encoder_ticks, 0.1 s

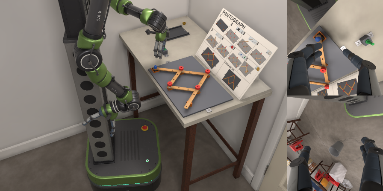R joints -14 -29 63 11 -105 14, -82 -238 718, -52 -11 -85, 85 -6 -52, 126, tips 0 -75 146, 12 74 147, -12 74 147. L joints -45 -24 113 -37 -103 -74, 263 124 894, -2 -1 -100, 42 91 -2, 53, tips 0 29 145, 12 -40 146, -12 -42 147. Torso joints 779. Base. Camera 127 -1245 1869, 1 73 -69, 100 -6 -4
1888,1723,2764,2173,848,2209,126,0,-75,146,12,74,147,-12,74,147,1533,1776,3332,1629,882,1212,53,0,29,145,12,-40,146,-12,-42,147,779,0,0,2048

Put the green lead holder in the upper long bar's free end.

1888,1723,2764,2173,849,2209,126,0,-75,146,12,74,147,-12,74,147,1587,1764,3341,1625,918,1171,34,0,21,145,12,-28,146,-12,-30,147,779,0,0,2048
